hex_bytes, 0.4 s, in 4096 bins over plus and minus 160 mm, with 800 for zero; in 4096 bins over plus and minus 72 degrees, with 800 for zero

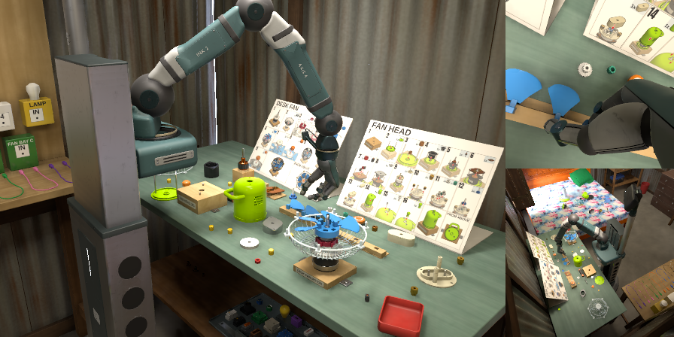R 173 536 1229, -57 80 -18, 76 60 24, 0, tips 57 35 119, 20 41 115, 5 40 64. Base. Camera 615, 0 33 94, 100 0 0

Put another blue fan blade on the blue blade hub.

8A68908CB8057EC7E4FFF800800800800800800800800800800800800
